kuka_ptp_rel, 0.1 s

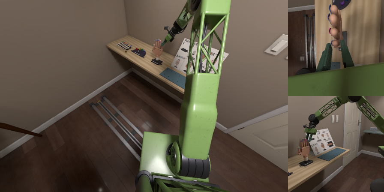R joints -1 44 82 42 47 -92, 1024 138 219, 21 49 -84, 91 -41 -1, 25. Torso joints 574. Base. Camera 12 203 725, 57 7 -82, 12 -99 0

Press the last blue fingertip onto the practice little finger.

PTP_REL {A1 0.15, A2 -0.36, A3 -0.24, A4 -0.37, A5 0.53, A6 0.41}
